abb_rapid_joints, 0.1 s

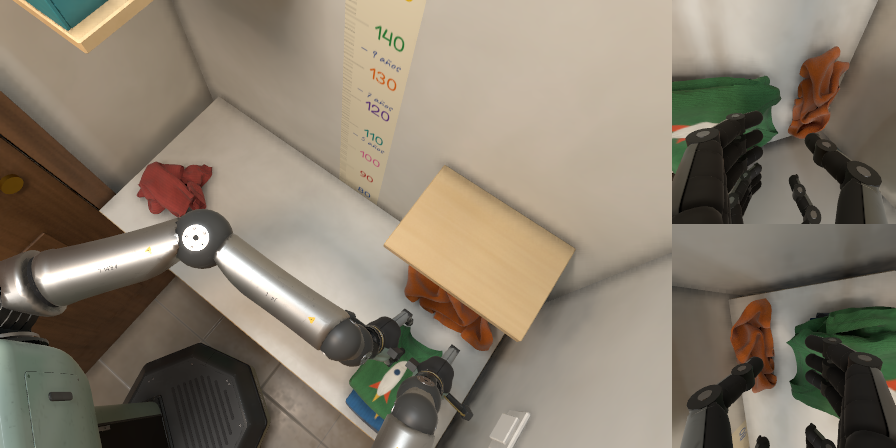R joints 92 21 -104 63 -54 -8 -77, 787 -136 162, 48 10 -87, -75 -47 -47, 48, tips 0 -33 145, 23 32 147, 0 33 146, -23 32 147. L joints 94 1 -107 65 -61 -19 3, 729 -36 164, 54 -3 -84, 74 49 46, 48, tips 0 33 145, 23 -33 147, 0 -32 147, -23 -32 146. Torso joints 746. Base. Camera 543 -83 1176, 14 33 -94, 93 -37 1
T_ROB_R: MoveAbsJ [92.5,21.0,-104.0,63.0,-53.8,-7.6,-77.0], vmax, fine, tool0;
T_ROB_R: g_MoveTo 48.0;
T_ROB_R: Set_thumb [0.0,-33.2,144.7];
T_ROB_R: Set_index [23.0,32.3,146.5];
T_ROB_R: Set_middle [0.0,32.5,146.4];
T_ROB_R: Set_ring [-23.0,32.2,146.6];
T_ROB_L: MoveAbsJ [94.2,1.0,-106.7,65.2,-60.9,-18.7,2.7], vmax, fine, tool0;
T_ROB_L: g_MoveTo 47.7;
T_ROB_L: Set_thumb [0.0,33.4,144.6];
T_ROB_L: Set_index [23.0,-32.6,146.7];
T_ROB_L: Set_middle [0.0,-32.1,146.6];
T_ROB_L: Set_ring [-23.0,-31.8,146.5];
Set_torso [746.2];
Set_base [0.0,0.0,0.0];

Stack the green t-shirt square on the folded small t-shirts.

T_ROB_R: MoveAbsJ [92.9,22.3,-103.7,65.6,-54.1,-8.6,-76.1], vmax, fine, tool0;
T_ROB_R: g_MoveTo 47.9;
T_ROB_R: Set_thumb [0.0,-33.2,144.8];
T_ROB_R: Set_index [23.0,32.0,146.5];
T_ROB_R: Set_ring [-23.0,31.9,146.6];
T_ROB_L: MoveAbsJ [94.6,1.5,-106.3,67.2,-61.6,-19.6,3.9], vmax, fine, tool0;
T_ROB_L: g_MoveTo 48.5;
T_ROB_L: Set_thumb [0.0,33.8,144.6];
T_ROB_L: Set_index [23.0,-32.3,146.7];
T_ROB_L: Set_middle [0.0,-32.0,146.7];
T_ROB_L: Set_ring [-23.0,-32.6,146.7];
Set_base [-30.8,-7.6,0.1];
